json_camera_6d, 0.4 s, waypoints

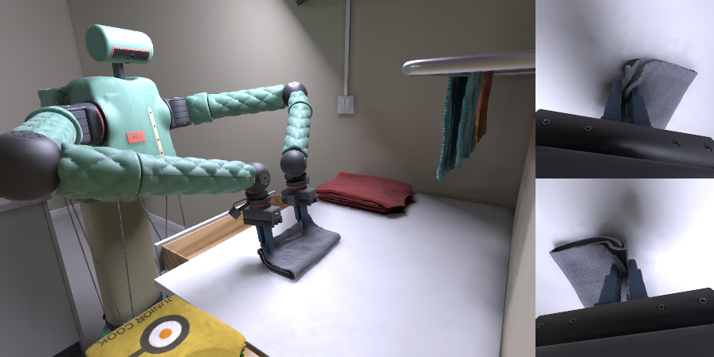R -1 200 875, 17 97 18, -76 1 65, 11. L 119 153 1013, 17 97 18, 75 -1 -66, 10. Base. Camera 1285, -4 -96 -29
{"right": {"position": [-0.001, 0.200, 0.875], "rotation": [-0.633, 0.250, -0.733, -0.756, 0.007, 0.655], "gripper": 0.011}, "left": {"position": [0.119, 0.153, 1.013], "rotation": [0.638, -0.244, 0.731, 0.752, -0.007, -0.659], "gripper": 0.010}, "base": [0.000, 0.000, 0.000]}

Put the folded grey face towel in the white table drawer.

{"right": {"position": [-0.069, 0.082, 0.878], "rotation": [-0.637, 0.245, -0.731, -0.763, -0.063, 0.643], "gripper": 0.007}, "left": {"position": [0.051, 0.034, 1.016], "rotation": [0.641, -0.247, 0.727, 0.759, 0.060, -0.648], "gripper": 0.006}, "base": [0.000, 0.000, 0.000]}
